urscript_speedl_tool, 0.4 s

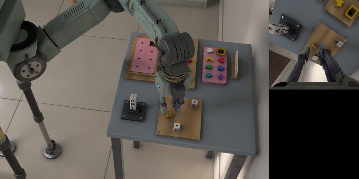R 99 898 638, 0 100 0, 94 0 35, 28. Camera 1781, -1 79 62, 100 1 0

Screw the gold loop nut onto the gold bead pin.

speedl(in_tool([0.000, 0.000, 0.056, 0.00, 0.00, 0.00]), a=5)
rq_move(196)
